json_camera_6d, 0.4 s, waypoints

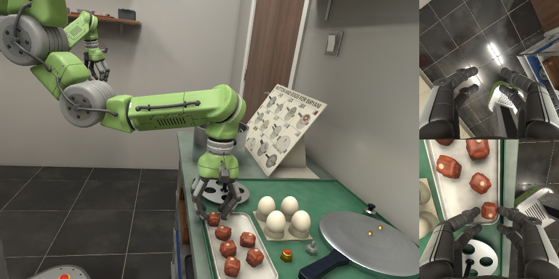R 9 171 659, -9 96 25, -98 -4 -17, 30, tips 18 -23 147, 18 23 147, -18 22 147, -18 -22 147. L -537 -292 1322, -2 86 50, 91 23 -36, 40, tips 18 28 147, 18 -28 146, -18 -28 146, -18 28 146. Base. Camera 409, 10 -94 -33
{"right": {"position": [0.009, 0.171, 0.659], "rotation": [0.150, 0.264, -0.953, -0.985, -0.044, -0.167], "gripper": 0.030, "thumb": [0.018, -0.023, 0.147], "index": [0.018, 0.023, 0.147], "middle": [-0.018, 0.022, 0.147], "ring": [-0.018, -0.022, 0.147]}, "left": {"position": [-0.537, -0.292, 1.322], "rotation": [0.422, -0.451, 0.786, 0.906, 0.226, -0.357], "gripper": 0.040, "thumb": [0.018, 0.028, 0.147], "index": [0.018, -0.028, 0.146], "middle": [-0.018, -0.028, 0.146], "ring": [-0.018, 0.028, 0.146]}, "base": [0.000, 0.000, 0.000]}

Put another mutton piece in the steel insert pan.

{"right": {"position": [0.009, 0.172, 0.659], "rotation": [0.150, 0.264, -0.953, -0.985, -0.044, -0.167], "gripper": 0.019, "thumb": [0.018, -0.017, 0.147], "index": [0.018, 0.018, 0.147], "middle": [-0.018, 0.017, 0.147], "ring": [-0.018, -0.017, 0.147]}, "left": {"position": [-0.537, -0.292, 1.322], "rotation": [0.422, -0.451, 0.787, 0.906, 0.227, -0.356], "gripper": 0.040, "thumb": [0.018, 0.028, 0.147], "index": [0.018, -0.028, 0.147], "middle": [-0.018, -0.028, 0.147], "ring": [-0.018, 0.028, 0.147]}, "base": [0.000, 0.000, 0.000]}
